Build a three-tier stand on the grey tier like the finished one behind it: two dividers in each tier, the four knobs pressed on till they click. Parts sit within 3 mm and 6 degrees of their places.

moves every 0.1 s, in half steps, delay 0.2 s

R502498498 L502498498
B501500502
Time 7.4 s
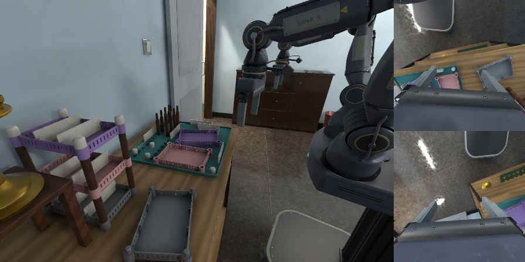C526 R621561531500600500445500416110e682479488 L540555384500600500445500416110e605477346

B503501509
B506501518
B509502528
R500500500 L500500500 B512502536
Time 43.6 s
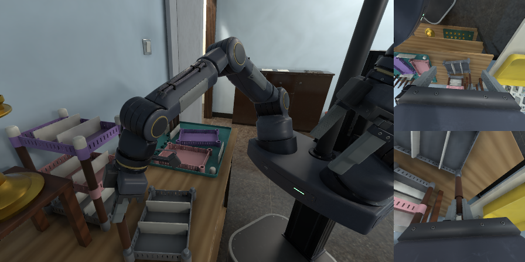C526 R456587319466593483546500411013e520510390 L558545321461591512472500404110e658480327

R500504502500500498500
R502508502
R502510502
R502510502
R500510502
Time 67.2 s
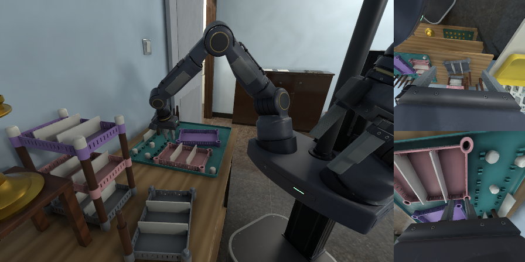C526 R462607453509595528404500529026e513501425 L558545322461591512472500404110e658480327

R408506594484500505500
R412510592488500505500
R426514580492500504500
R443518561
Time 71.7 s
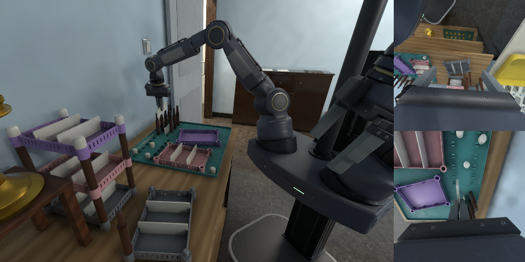C526 R458584476501599514401499515003e524491445 L558545322461591512472500404110e657480327

R612576505498488500500
R607578511500492498500
R589572514500494498500
R567562515
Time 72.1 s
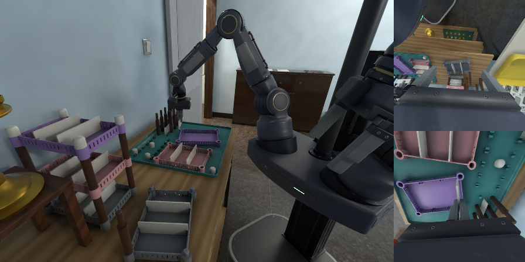C526 R485602477500599513400500506003e532485448 L558545322461591512472500404110e657480327

R541544510
R518526505
R506512502
R502504500
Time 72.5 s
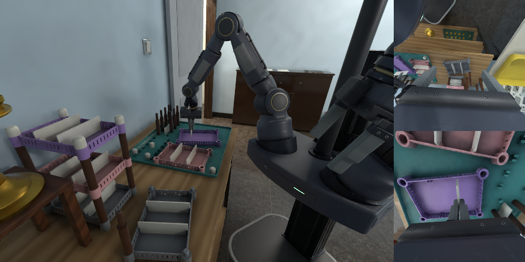C526 R492611479500599513400500505003e530488450 L558545322461591512472500404110e657480327

hold
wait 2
R502502500500498500500
R502508502
R502510502
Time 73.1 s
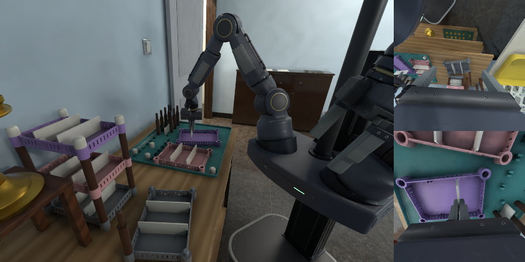C526 R492612479500599513400500505003e529488450 L558545322461591512472500404110e657480327

R500510502
R502510500
R502510500
R502510500
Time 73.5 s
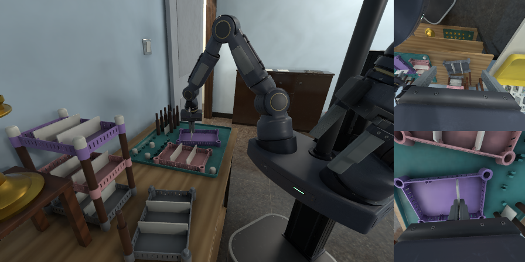C526 R492614479501599513400500504003e527490450 L558545322461591512472500404110e657480327

R502510500
R502508500
R502508500
R502510500
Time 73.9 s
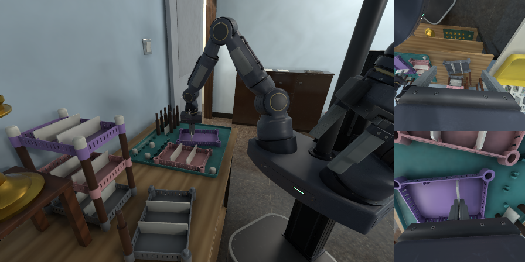C526 R492617479500599513400500504003e525491451 L558545322461591512472500404110e657480327

R502510500
R502510500
R502510500
R502508500
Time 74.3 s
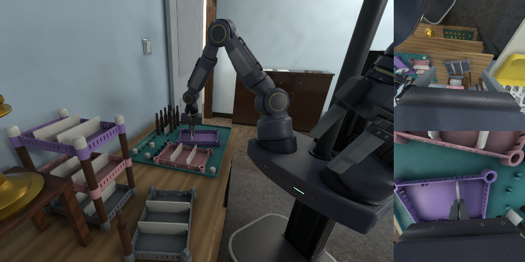C526 R492619479500599513400500504003e523493451 L558545322461591512472500404110e657480327

R502506500
hold
hold
R502498500
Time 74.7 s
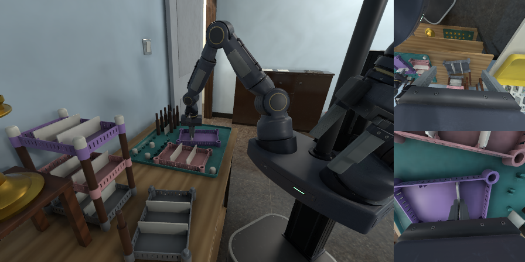C526 R492621479500599513400500504003e522494451 L558545322461591512472500404110e657480327

hold
hold
hold
R500500500500500500514
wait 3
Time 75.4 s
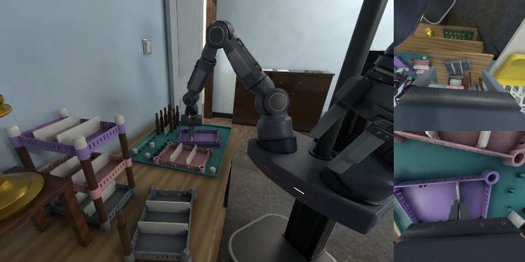C526 R492621479501599513400500504003e522494451 L558545322461591512472500404110e657480327

R502496500
R502482500
R502464500500498500519
R492444508502490500500
